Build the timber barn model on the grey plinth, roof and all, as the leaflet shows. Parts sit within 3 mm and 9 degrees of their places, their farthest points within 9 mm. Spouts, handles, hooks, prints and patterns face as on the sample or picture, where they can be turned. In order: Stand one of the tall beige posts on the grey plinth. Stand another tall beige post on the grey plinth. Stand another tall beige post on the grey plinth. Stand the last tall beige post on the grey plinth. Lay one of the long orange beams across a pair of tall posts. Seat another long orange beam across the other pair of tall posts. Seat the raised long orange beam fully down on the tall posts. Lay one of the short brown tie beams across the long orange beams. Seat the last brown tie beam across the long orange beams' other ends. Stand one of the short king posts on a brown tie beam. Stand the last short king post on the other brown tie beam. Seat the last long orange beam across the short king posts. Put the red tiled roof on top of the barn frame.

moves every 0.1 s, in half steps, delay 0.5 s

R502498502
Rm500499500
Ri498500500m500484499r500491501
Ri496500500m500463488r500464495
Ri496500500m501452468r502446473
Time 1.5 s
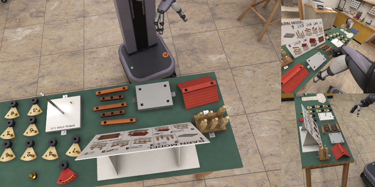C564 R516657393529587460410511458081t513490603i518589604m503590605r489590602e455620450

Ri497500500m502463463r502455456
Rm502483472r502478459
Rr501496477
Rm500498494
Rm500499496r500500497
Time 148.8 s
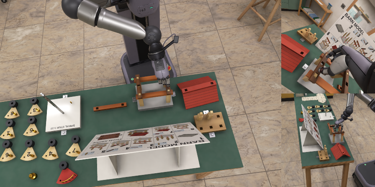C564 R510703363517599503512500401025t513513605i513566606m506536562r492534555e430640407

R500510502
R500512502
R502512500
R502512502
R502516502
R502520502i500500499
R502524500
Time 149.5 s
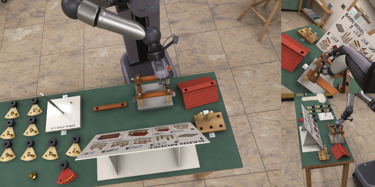C564 R510704363517599502513500401025t513513605i513566606m506536562r492534555e429640406

R502528500i500500499
R502532500
R502536498t499500500
R502542498
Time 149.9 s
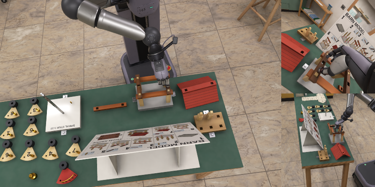C564 R510705363517598501513499401025t513513605i513565606m506536562r492534555e429640406

R502546498t499499500
R504504494i499500501
R502502496i500499501
Rt499498501
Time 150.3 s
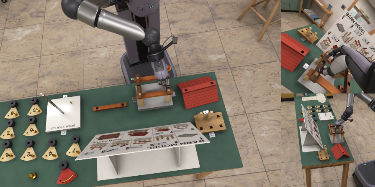C564 R510705363518598502513500401025t513514604i513566605m506536562r492534555e429641406

hold
hold
R502504500t499501501
Rt499498501i500504501
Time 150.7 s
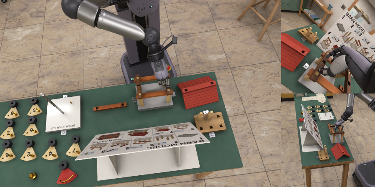C564 R510705363517598502513500401025t513513604i513566605m506536562r492534555e430641406

R502500502i500504500
R502496502i500502500
Rt499498500
R502496502
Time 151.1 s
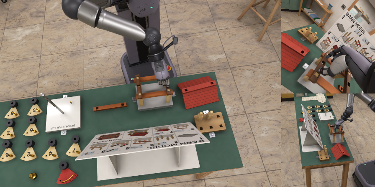C564 R510705363517599502513500401025t513512604i513564605m506536562r492534555e430640406

hold
Rt500500499
hold
hold
